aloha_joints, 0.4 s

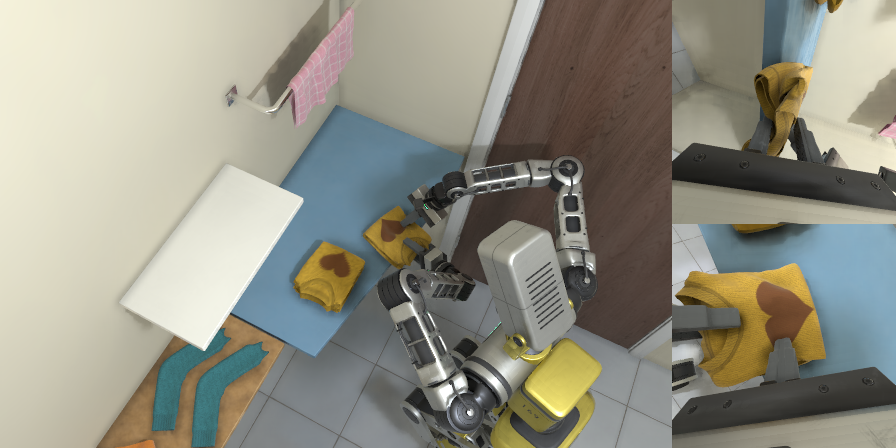R joints 110 50 -113 103 -77 45 -41, 515 -135 29, 34 46 -82, 94 -8 34, 0. L joints 111 -14 -125 110 -146 91 46, 457 -85 20, 96 -9 -28, 28 -2 96, 30. Torso joints 229. Base. Camera 14 638 1554, 36 -35 -86, -70 -72 0
[1.943, -0.239, -2.184, 1.913, -2.551, 1.583, 0.811, 0.27, 1.916, 0.867, -1.964, 1.805, -1.338, 0.793, -0.717, 0.00, 0.229, 0.000, 0.000, 0.000]

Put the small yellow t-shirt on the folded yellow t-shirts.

[1.917, -0.255, -2.203, 1.909, -2.565, 1.599, 0.832, 0.13, 1.916, 0.867, -1.964, 1.805, -1.338, 0.793, -0.717, 0.00, 0.229, 0.000, 0.000, 0.000]
